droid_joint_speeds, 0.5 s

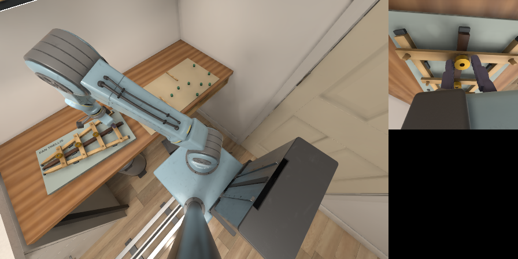R joints -30 43 -9 100 0 43 84, 546 211 937, 0 1 -100, -99 -15 0, 31. Torso joints 580. Base. Camera -17 140 1546, 30 -32 -90, -72 -69 0

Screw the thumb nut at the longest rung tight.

[0.34, -0.01, 0.58, 0.04, -0.66, -0.02, -1.59, 0.57, -0.001, 0.000, 0.000, 0.000]
